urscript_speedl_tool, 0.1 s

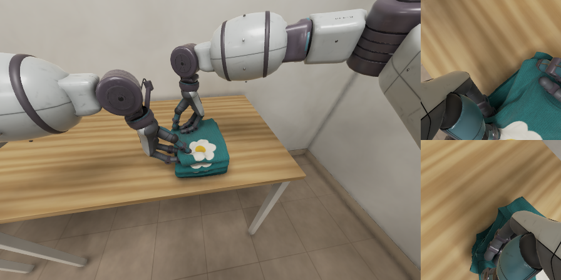R -126 349 470, -61 76 -23, 71 65 28, 14, tips 21 41 153, 30 75 154, 6 75 155. L -92 357 330, 78 62 8, 61 -79 6, 0, tips 22 -44 154, 31 -64 156, 6 -62 154. Base. Head -10 42. Camera 1248, 0 67 74, 100 0 0

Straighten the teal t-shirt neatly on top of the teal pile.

speedl(in_tool([0.009, -0.001, 0.005, -0.02, -0.02, 0.03]), a=5) # right
rq_move(221) # right
set_thumb([0.000, 0.000, 0.000]) # right
set_index([0.000, 0.000, 0.000]) # right
set_middle([0.000, 0.000, 0.000]) # right
speedl(in_tool([-0.027, -0.013, -0.015, 0.00, 0.00, 0.00]), a=5) # left
rq_move(255) # left
set_thumb([0.000, 0.000, 0.000]) # left
set_index([0.000, 0.000, 0.000]) # left
set_middle([0.000, 0.000, 0.000]) # left
set_base([0.000, 0.000, 0.00])
set_head([0.00, 0.00])
